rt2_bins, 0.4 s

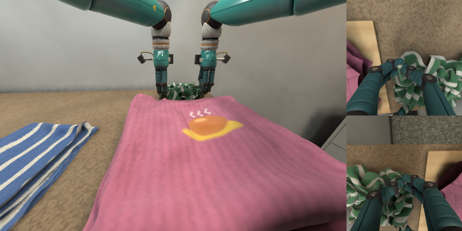R 667 -126 852, 6 -1 -100, -99 -14 -6, 0, tips 0 -9 145, 12 3 146, -12 5 146. L 660 42 854, 6 1 -100, 100 0 6, 0, tips 0 0 145, 12 -10 148, -12 -16 145. Base. Head 0 29. Camera 193 0 989, 88 0 -48, 0 -100 0

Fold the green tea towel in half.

0 127 128 147 128 125 125 255 128 128 128 128 128 128 128 128 128 126 129 147 127 124 131 255 128 128 128 128 128 128 128 128 128 128 128 128 128 128
